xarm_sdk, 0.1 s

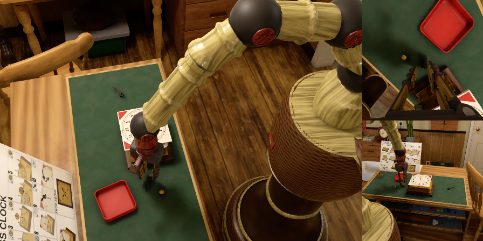R 629 132 61, 0 0 -100, 93 -36 0, 30. Base. Camera 556 718 1220, -3 -57 -82, -100 1 3
arm.set_servo_cartesian([629.0, 131.7, 61.1, 179.9, -0.3, 68.7])
arm.set_gripper_position(190)
base.move(0.0, 0.0, 0.0)

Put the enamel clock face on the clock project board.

arm.set_servo_cartesian([627.6, 132.2, 103.6, 180.0, -0.2, 68.7])
base.move(0.0, -0.1, 0.0)
